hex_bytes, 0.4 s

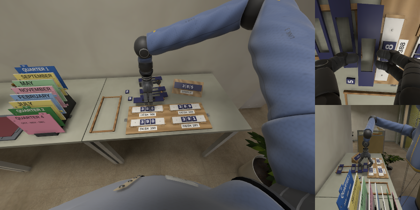R -65 552 521, -1 100 0, 9 0 -100, 41, tips 0 -32 159, 15 31 160, -15 31 160. Base. Head 1 50. Camera 607, 0 76 64, 100 0 0

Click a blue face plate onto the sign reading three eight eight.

7CA9D18AF8037FC823D4B800800800800800800800800800800800800800800
